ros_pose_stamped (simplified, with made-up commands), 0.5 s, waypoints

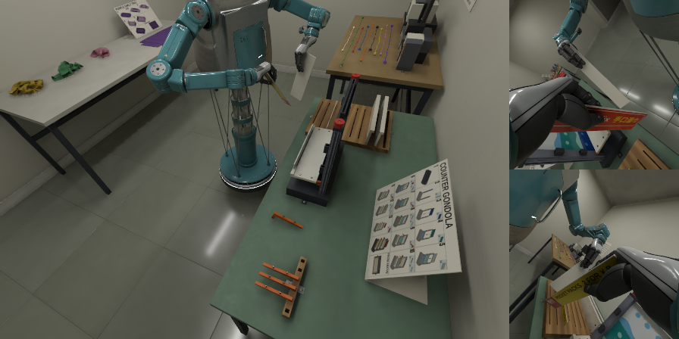R 352 -107 1097, 5 62 -78, 7 78 62, 0, tips 16 38 124, 25 53 125, 7 52 125. L 368 100 1080, 16 -5 -99, -6 100 -6, 0, tips 15 -39 124, 24 -53 126, 7 -54 125. Base. Camera 1007 -854 1600, -50 46 -74, 72 69 -5
right_pose: {position: {x: 0.3523, y: -0.1066, z: 1.0965}, orientation: {x: 0.040, y: 0.943, z: 0.331, w: 0.014}}
right_gripper: {position: 0.0000}
right_thumb: {thumb_x: 0.0159, thumb_y: 0.0375, thumb_z: 0.1236}
right_index: {index_x: 0.0248, index_y: 0.0525, index_z: 0.1253}
right_middle: {middle_x: 0.0067, middle_y: 0.0521, middle_z: 0.1254}
left_pose: {position: {x: 0.3683, y: 0.0997, z: 1.0802}, orientation: {x: -0.033, y: 0.996, z: -0.030, w: 0.078}}
left_gripper: {position: 0.0000}
left_thumb: {thumb_x: 0.0152, thumb_y: -0.0390, thumb_z: 0.1243}
left_index: {index_x: 0.0239, index_y: -0.0532, index_z: 0.1262}
left_middle: {middle_x: 0.0073, middle_y: -0.0540, middle_z: 0.1253}
base: {forward: 0.0000, left: 0.0000, turn_left: 0.000}

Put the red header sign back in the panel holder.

right_pose: {position: {x: 0.3520, y: -0.1077, z: 1.0966}, orientation: {x: 0.040, y: 0.943, z: 0.332, w: 0.014}}
right_thumb: {thumb_x: 0.0172, thumb_y: 0.0558, thumb_z: 0.1160}
right_index: {index_x: 0.0230, index_y: 0.0467, index_z: 0.1234}
right_middle: {middle_x: 0.0054, middle_y: 0.0454, middle_z: 0.1221}
left_pose: {position: {x: 0.3681, y: 0.0987, z: 1.0806}, orientation: {x: -0.033, y: 0.996, z: -0.029, w: 0.078}}
left_thumb: {thumb_x: 0.0174, thumb_y: -0.0597, thumb_z: 0.1155}
left_index: {index_x: 0.0218, index_y: -0.0449, index_z: 0.1231}
left_middle: {middle_x: 0.0058, middle_y: -0.0449, middle_z: 0.1203}
base: {forward: -0.0028, left: 0.0077, turn_left: -0.003}
